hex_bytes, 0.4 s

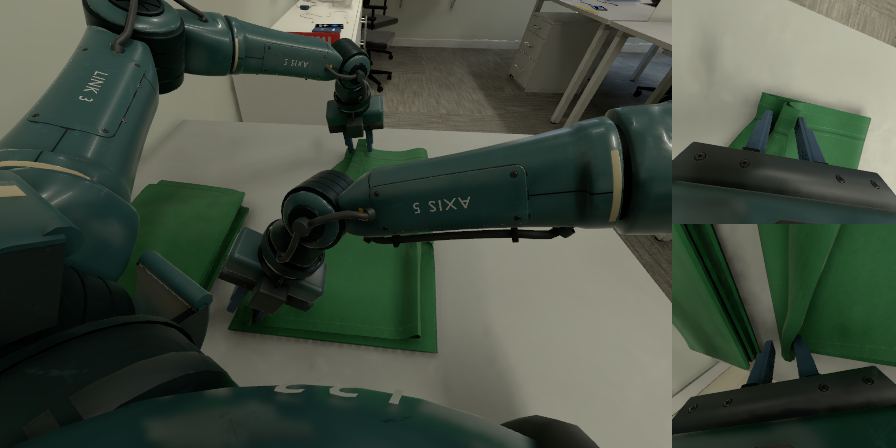R -120 365 206, -52 86 0, 85 52 -9, 27. L 56 356 609, 17 93 32, 98 -15 -10, 33. Base. Head 35 45. Camera 1175, 0 71 71, 100 0 0

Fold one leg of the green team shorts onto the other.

81778484A86D80D7F0C217F67297DA8BD804845B40800800800800800
